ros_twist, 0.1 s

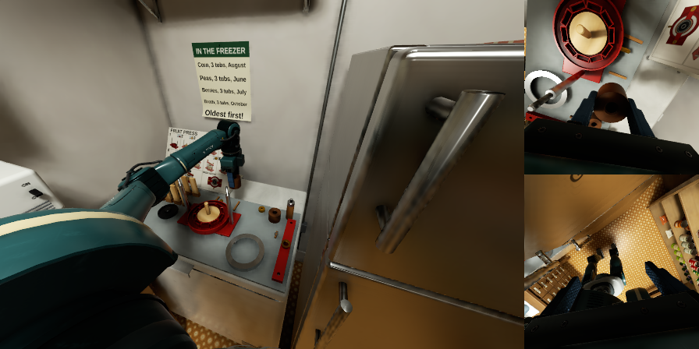R 283 -176 516, 0 1 -100, -9 -100 -1, 110. L 517 466 176, 0 -1 -100, 92 39 0, 49. Base. Head 34 34. Camera 103 50 587, 69 47 -55, 56 -83 0

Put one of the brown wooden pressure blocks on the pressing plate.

right_twist: {linear: {x: 0.000, y: 0.000, z: 0.000}, angular: {x: 0.00, y: 0.00, z: 0.00}}
right_gripper: {position: 0.110}
left_twist: {linear: {x: -0.188, y: 0.120, z: 0.015}, angular: {x: 0.03, y: -0.02, z: 0.35}}
left_gripper: {position: 0.039}
cmd_vel: {linear: {x: 0.000, y: 0.000}, angular: {z: 0.00}}
head: {pan: 0.00, tilt: 0.00}
